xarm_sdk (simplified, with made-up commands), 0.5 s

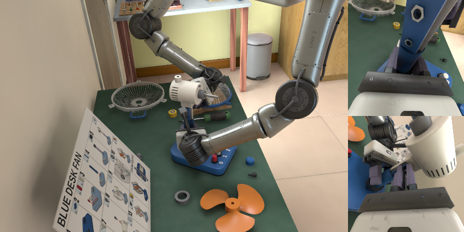R 297 -40 183, 89 45 -1, 20 -37 91, 7. L 321 -30 93, -52 -81 -26, -84 54 0, 34. Base. Camera 898 770 812, -45 -70 -55, -80 59 -9
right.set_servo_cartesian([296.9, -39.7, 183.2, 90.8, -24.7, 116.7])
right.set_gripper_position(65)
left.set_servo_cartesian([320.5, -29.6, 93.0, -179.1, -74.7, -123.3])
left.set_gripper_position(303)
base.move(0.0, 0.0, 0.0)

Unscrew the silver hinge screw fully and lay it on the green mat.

right.set_servo_cartesian([293.6, -41.3, 184.1, 90.1, 11.3, 117.2])
right.set_gripper_position(2)
left.set_servo_cartesian([321.3, -29.0, 93.5, -179.0, -74.8, -123.3])
left.set_gripper_position(0)
base.move(0.0, 0.1, 0.0)
